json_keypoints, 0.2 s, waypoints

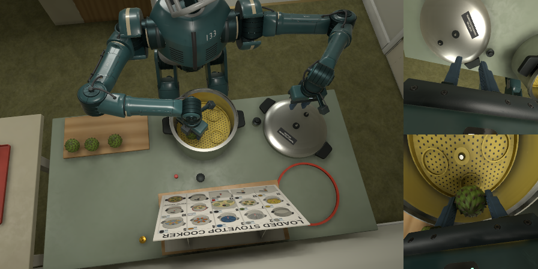R 391 -37 944, 1 -1 -100, 71 71 0, 55. L 361 359 1024, 0 0 -100, 1 -100 0, 34. Base. Camera 767 -54 1962, -33 5 -94, 12 99 1
{"right": {"points": [390.6, -35.8, 1064.0, 364.9, -63.0, 944.0, 417.6, -10.2, 943.9]}, "left": {"points": [361.1, 358.9, 1144.0, 361.5, 331.9, 1024.0, 360.8, 386.2, 1024.1]}, "base": [0.0, 0.0, 0.000]}

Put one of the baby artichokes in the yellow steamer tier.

{"right": {"points": [391.2, -35.3, 1040.8, 368.8, -59.4, 920.9, 414.9, -13.3, 920.7]}, "left": {"points": [360.9, 359.0, 1144.2, 361.3, 332.0, 1024.2, 360.7, 386.3, 1024.3]}, "base": [0.0, 0.2, 0.000]}
